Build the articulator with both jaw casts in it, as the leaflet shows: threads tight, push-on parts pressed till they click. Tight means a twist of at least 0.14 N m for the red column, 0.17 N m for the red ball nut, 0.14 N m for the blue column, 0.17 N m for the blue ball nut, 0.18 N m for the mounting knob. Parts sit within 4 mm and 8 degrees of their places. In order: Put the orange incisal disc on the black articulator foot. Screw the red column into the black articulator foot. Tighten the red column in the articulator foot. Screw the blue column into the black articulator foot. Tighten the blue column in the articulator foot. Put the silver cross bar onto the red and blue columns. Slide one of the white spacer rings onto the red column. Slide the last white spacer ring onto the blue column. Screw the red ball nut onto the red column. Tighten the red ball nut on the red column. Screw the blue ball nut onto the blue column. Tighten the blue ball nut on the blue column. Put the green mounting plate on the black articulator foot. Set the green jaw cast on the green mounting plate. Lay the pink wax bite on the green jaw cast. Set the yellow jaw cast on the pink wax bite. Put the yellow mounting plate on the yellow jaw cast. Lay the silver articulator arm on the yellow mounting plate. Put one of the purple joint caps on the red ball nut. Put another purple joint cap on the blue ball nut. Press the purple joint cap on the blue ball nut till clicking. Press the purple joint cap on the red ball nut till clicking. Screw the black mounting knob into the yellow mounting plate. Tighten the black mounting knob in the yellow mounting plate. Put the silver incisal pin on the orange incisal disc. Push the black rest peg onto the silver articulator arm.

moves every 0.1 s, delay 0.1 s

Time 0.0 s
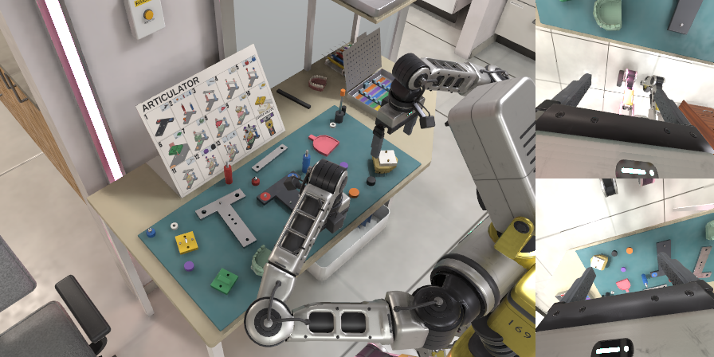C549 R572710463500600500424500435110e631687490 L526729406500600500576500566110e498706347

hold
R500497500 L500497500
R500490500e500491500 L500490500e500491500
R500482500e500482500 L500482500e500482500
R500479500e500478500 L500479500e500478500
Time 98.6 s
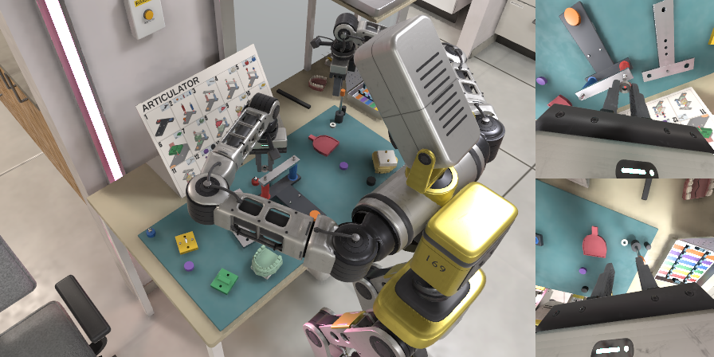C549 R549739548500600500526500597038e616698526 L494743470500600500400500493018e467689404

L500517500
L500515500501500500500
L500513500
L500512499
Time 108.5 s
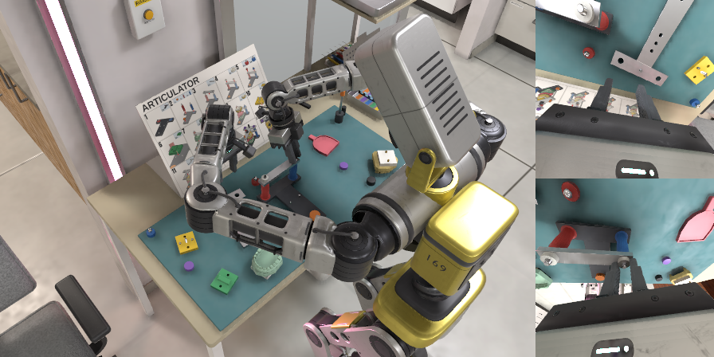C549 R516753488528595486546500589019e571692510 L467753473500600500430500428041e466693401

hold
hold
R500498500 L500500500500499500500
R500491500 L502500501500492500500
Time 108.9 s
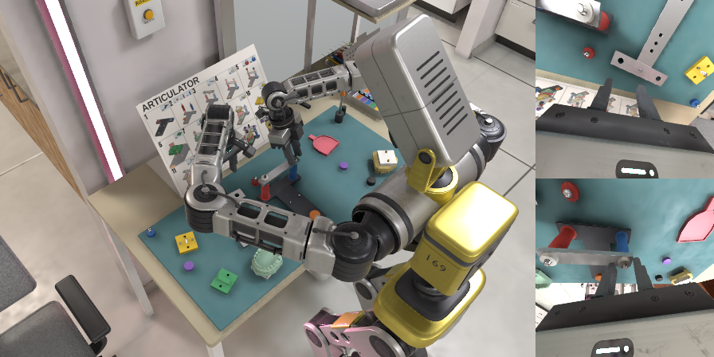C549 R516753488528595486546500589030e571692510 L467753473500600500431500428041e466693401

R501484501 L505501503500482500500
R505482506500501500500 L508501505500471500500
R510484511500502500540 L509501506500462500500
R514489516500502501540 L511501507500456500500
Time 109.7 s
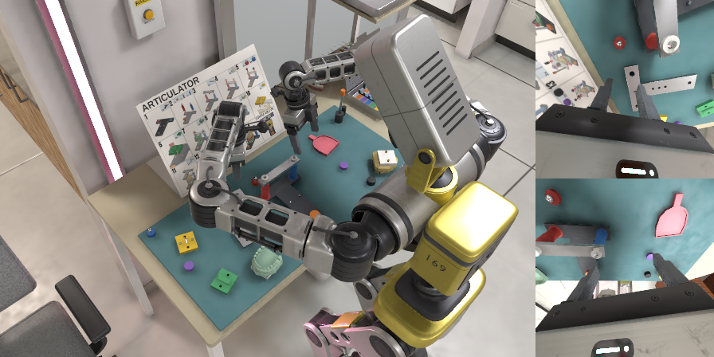C549 R529746504517598490552500585094e588687520 L475754479500600500541500409041e468695406

R531511539506506510500 L511502507500454500500e503497509
R531513538506505509500 L511502507500454500500e504498509
R530513536506505508500 L511503507500454500500
R524511530505504506500e537501504 L511506507500453500500
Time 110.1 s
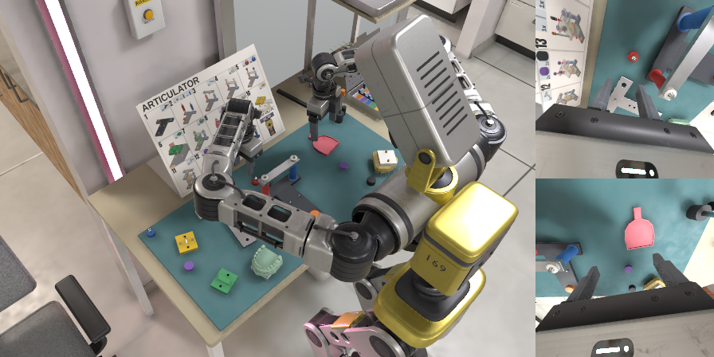C549 R540750519504600497558500581094e610689526 L480755482500600500586500449041e470694410

R519509523503503504500 L511510507500453500500
R512505515502502502500 L510514507500455500500
R506503508 L510517507500457499500
R502501503 L509516506500464499500e505506508
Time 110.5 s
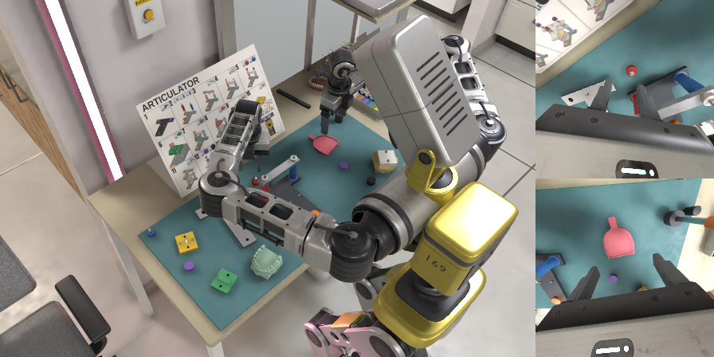C549 R546753526500600500561500579094e618690526 L485762485500600500598500521041e472698414

L506513504500472500500
L504508503501482500500
L502505501500490500500
hold
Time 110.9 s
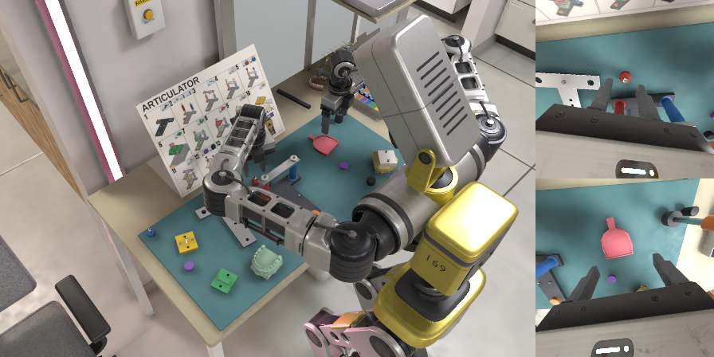C549 R546753526500600500561500579094e618690526 L486765486500600500590500543041e473699416

hold
hold
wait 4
L500504500500495500500
L501509500500490500500
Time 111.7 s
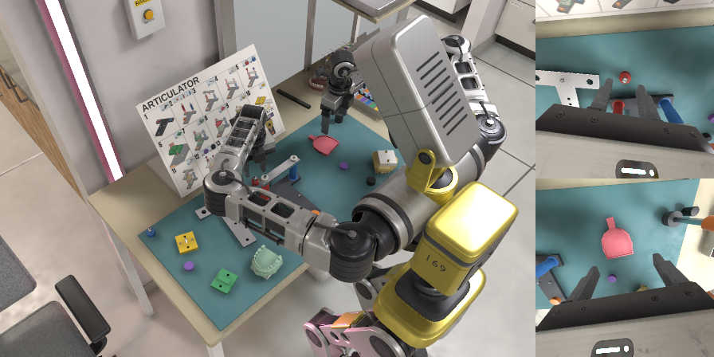C549 R546753526500600500561500579094e618690526 L486765486500600500590500544041e473699416

L501513500500490500500
L501516500500493500500
L500518500
L500518500
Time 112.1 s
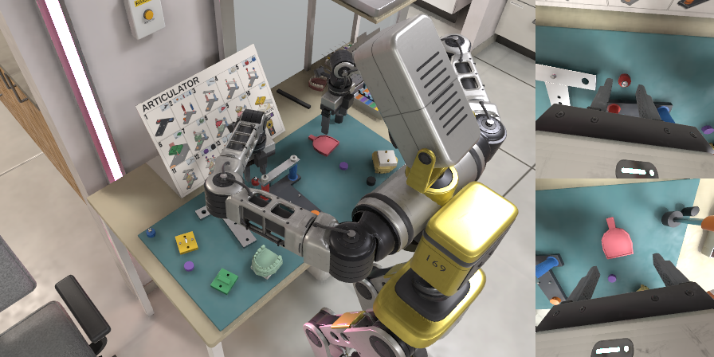C549 R546753526500600500561500579094e618690526 L487771486500600500583500555041e474703416

L500513500
L500507500
hold
L500501500
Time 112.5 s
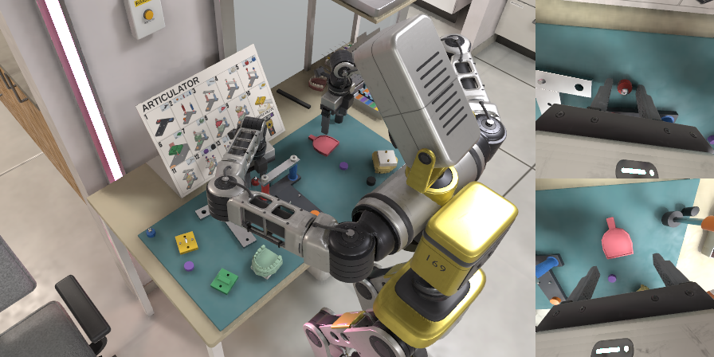C549 R546753526500600500561500579094e618690526 L487776486500600500583500555041e475705417

L500500500501500500460
L500500500501500500460
L500500500500500500476
hold
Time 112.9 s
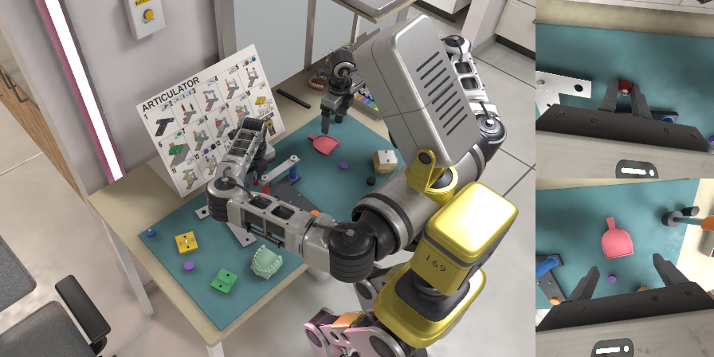C549 R546753526500600500561500579094e618690526 L486776486500600501583500555022e474705416

hold
hold
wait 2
L500491500500499500500
L500482499500497500500
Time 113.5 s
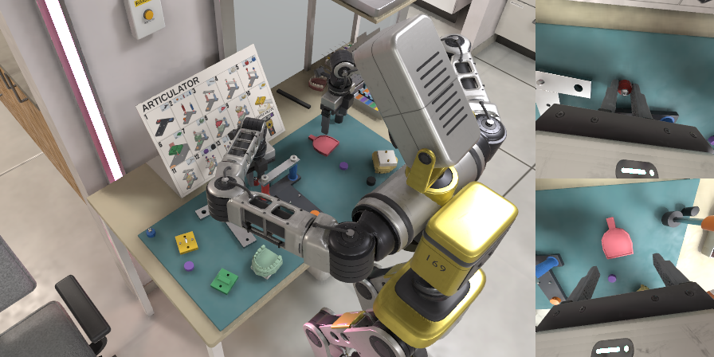C549 R546753526500600500561500579094e618690526 L487775486500600500583500556022e474705416

L501476498500493500500e496485497
L502473496500488500500
L502470494500482500500
L503468493499478500500
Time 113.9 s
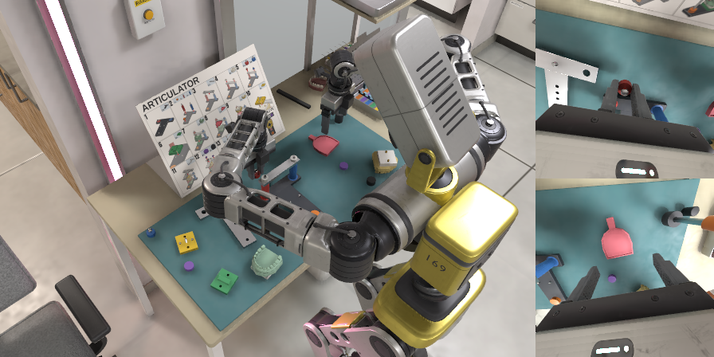C549 R546753526500600500561500579094e618690526 L487761484500600501569500573022e472698414

L504468493499477500500
L503470493500477500500
L503472492500476500500
L504474491500473500500e497483493
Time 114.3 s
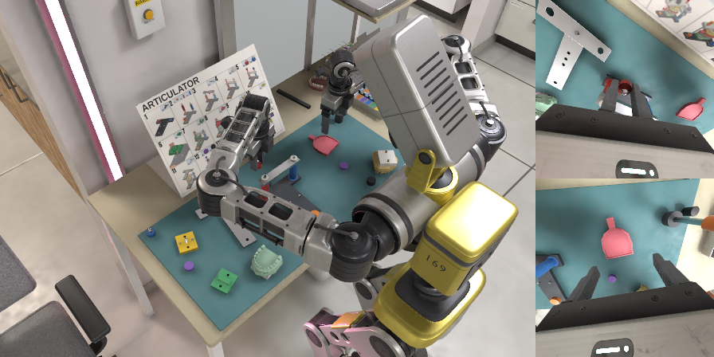C549 R546753526500600500561500579094e618690526 L489750481500600500543500590022e470692411

L505480490500467500500
R500500500 L506487488500462499500
L506492487500459499500
L506493487500459500500
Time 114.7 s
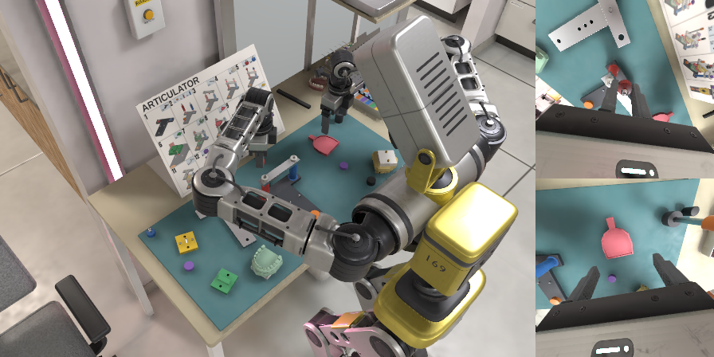C549 R546753526500600500561500579094e618690526 L491743476500600501489499599022e469688407

L506494488500460500500e497493492
L505496488500462500500
L504498490499469500500
L503500493499477499500
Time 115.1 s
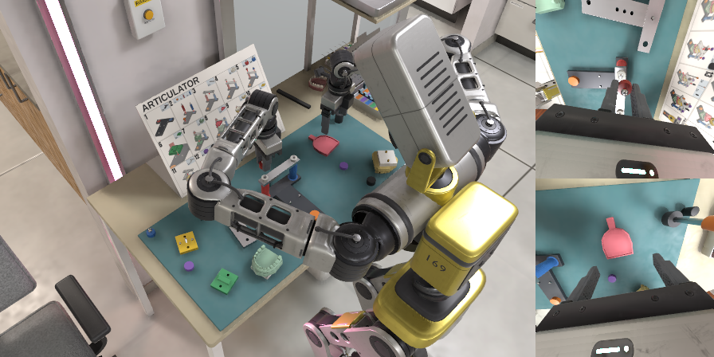C549 R546753526500600500561500579094e618690526 L493741471500600500439500579022e467686404

L502502496500486500500
L501504498500494500500
hold
L500502500
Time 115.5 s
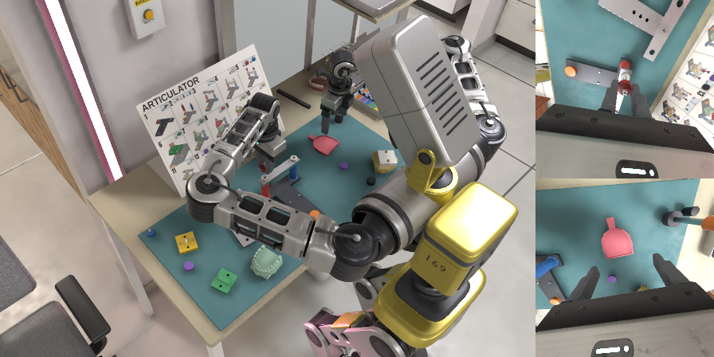C549 R546753526500600500561500579094e618690526 L494742470500600500429500571022e467687403

hold
hold
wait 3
L500507501
L500514501
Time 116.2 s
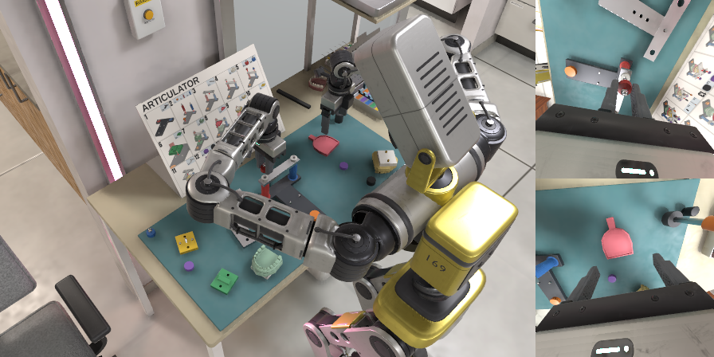C549 R546753526500600500561500579094e618690526 L494743470500600500429500571022e467687403

L500515501
L500512500
L500509500
L500506500
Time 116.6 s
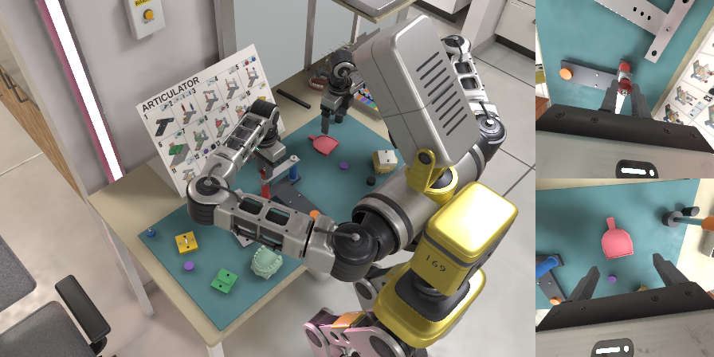C549 R546753526500600500561500579094e618690526 L494749470500600500429500571022e467690404

L500503500
L500501501501500500500
hold
hold
L500501501500524500500e500499500
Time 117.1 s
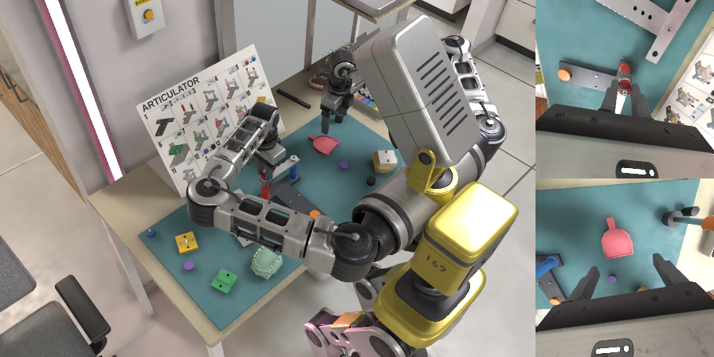C549 R546753526500600500561500579094e618690526 L494750470500600500429500571022e467690403

L500501501500549500500
L500502500500558500500
L500502500500559500500e500501500
L500502500500559500500
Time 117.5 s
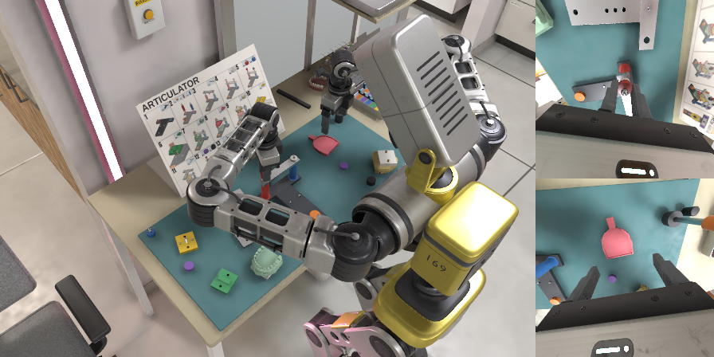C549 R546753526500600500561500579094e618690526 L494750470500600500490500599022e467691403

L500502500500559500500
L500502500500559500500e500501500
L500502500500559500500
L500502500500560500500
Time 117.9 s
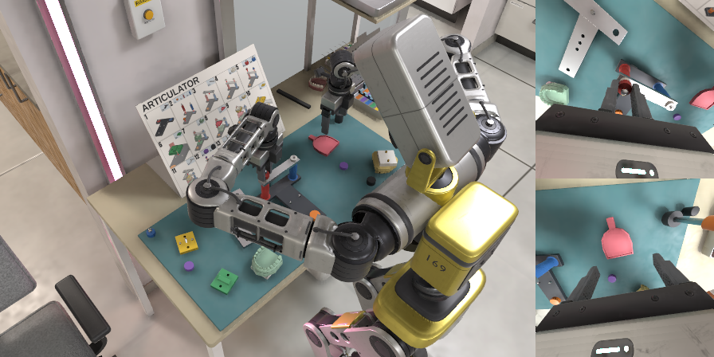C549 R546753526500600500561500579094e618690526 L494750470500600500570500571022e467691403

L500502500500560500500e500501500
L500502500500559500500
L500502500500559500500
L500502500500559500500e500501500
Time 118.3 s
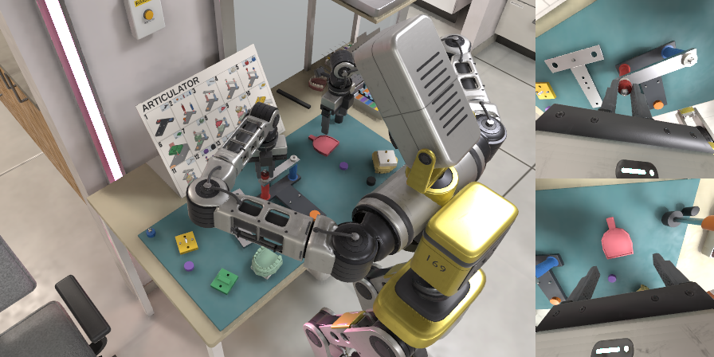C549 R546753526500600500561500579094e618690526 L494750470500600500599500490022e467692403

L500502500500559501500
L500502500500559501500
L499502500500559500500e500500500
L499502500500559500500
